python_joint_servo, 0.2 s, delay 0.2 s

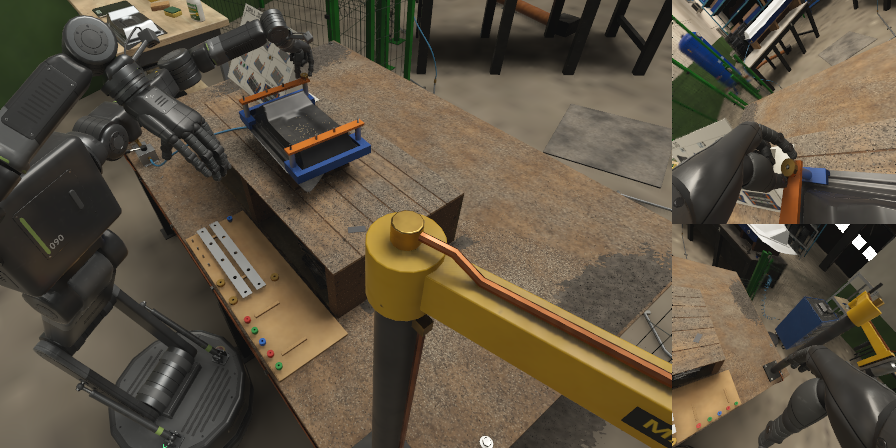R joints 130 3 -80 71 -90 101 -111, 430 71 639, 0 0 -100, 100 0 0, 96, tips 15 -12 123, 21 106 124, 4 106 125, -13 107 122, -28 104 102. L joints -3 93 19 57 55 -79 48, 292 836 397, 0 0 -100, -13 -99 0, 4, tips -1 -33 125, 31 -59 126, 6 -45 75, -10 -41 66, -22 -40 60. Torso joints 376. Base. Camera 885 -399 1090, -27 63 -73, 94 33 -5
right.servo_j([2.271, 0.046, -1.393, 1.244, -1.575, 1.760, -1.940])
right.gripper.move(0.096)
right.move_thumb(0.015, -0.012, 0.123)
right.move_index(0.021, 0.106, 0.124)
right.move_middle(0.004, 0.106, 0.125)
right.move_ring(-0.013, 0.107, 0.122)
right.move_little(-0.028, 0.104, 0.102)
left.servo_j([-0.050, 1.615, 0.328, 0.989, 0.968, -1.386, 0.834])
left.gripper.move(0.004)
left.move_thumb(-0.001, -0.033, 0.125)
left.move_index(0.031, -0.059, 0.126)
left.move_middle(0.006, -0.045, 0.075)
left.move_ring(-0.010, -0.041, 0.066)
left.move_little(-0.022, -0.040, 0.060)
torso.move(0.376)
base.move(0.000, 0.000, 0.000)

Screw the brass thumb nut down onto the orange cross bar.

left.gripper.move(0.018)
left.move_thumb(0.015, -0.023, 0.125)
left.move_index(0.016, -0.069, 0.126)
left.move_little(-0.021, -0.040, 0.060)
